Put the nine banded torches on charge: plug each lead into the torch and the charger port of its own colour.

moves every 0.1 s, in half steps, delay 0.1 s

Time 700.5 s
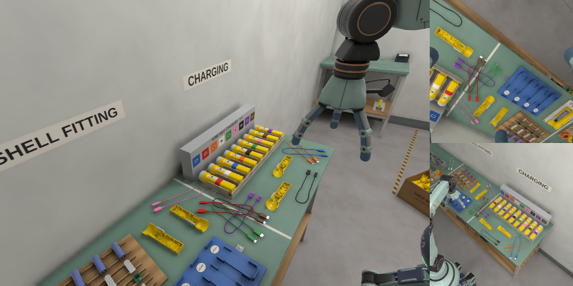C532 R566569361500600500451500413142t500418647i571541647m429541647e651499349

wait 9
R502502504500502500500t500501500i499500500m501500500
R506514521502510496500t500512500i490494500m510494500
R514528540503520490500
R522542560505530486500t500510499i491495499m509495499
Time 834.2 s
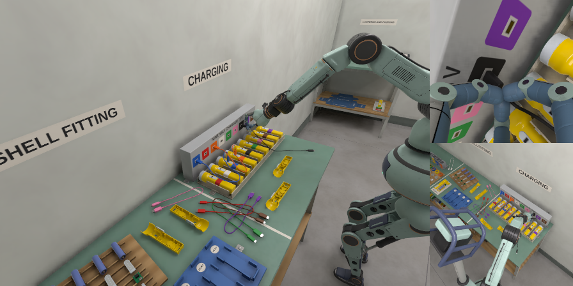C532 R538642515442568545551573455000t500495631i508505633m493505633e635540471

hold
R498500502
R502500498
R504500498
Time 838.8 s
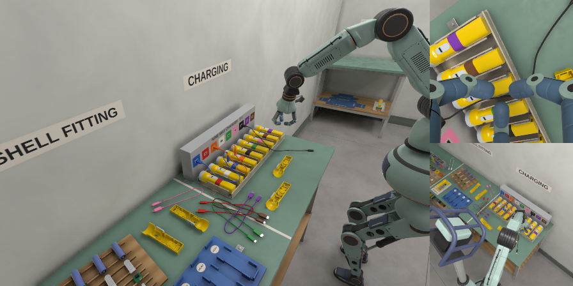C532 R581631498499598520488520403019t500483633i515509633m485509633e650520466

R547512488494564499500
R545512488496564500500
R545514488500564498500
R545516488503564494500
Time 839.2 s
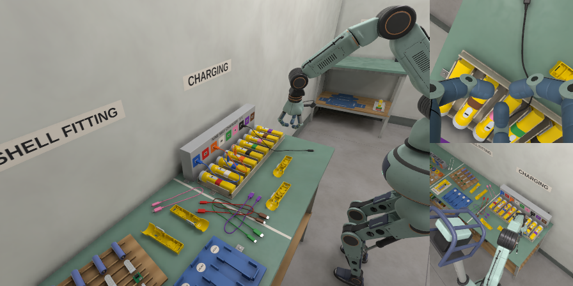C532 R591633495507599515443516419019t500483633i515509633m485509633e652519466

R543518488505562490500
R543520488507562487500
R542524486508562483500
R539528488508560479500
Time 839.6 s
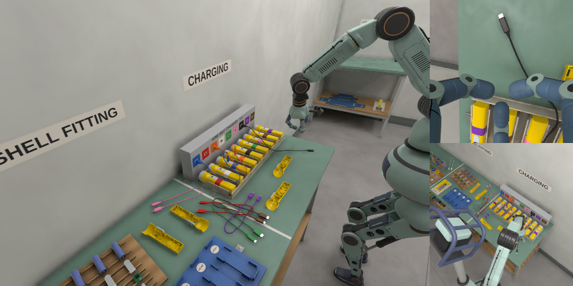C532 R603638492525596512412527461019t500483633i515509633m485509633e650521467

R533536489507558473500
R527544491503556468500
R519550494501548466500
R516554496499538470500
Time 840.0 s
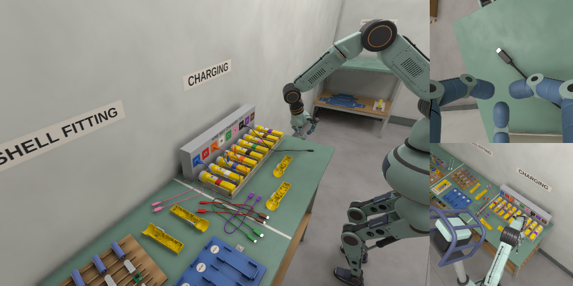C532 R609647490549587500413549500019t500483633i515509633m485509633e640533471

R512556497500522482500
R510554499
R506544499
R504530498500500500500
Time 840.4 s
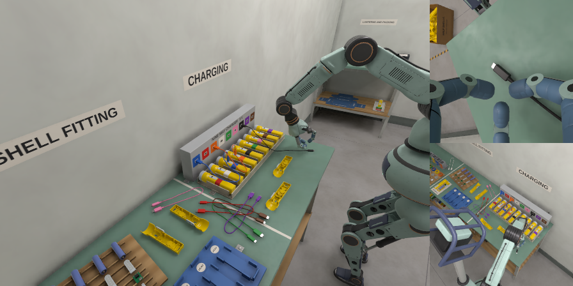C532 R612657489556583495417556508019t500483633i515509633m485509633e635542473

hold
hold
R500500500
hold
R502502500
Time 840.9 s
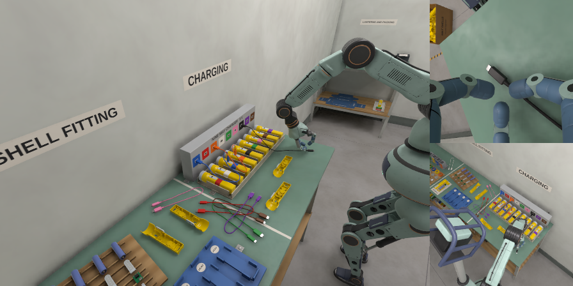C532 R612660489556583495418556508019t500483633i515509633m485509633e634544474

R508510501
R512518501500502502500
R512524499
R510524499
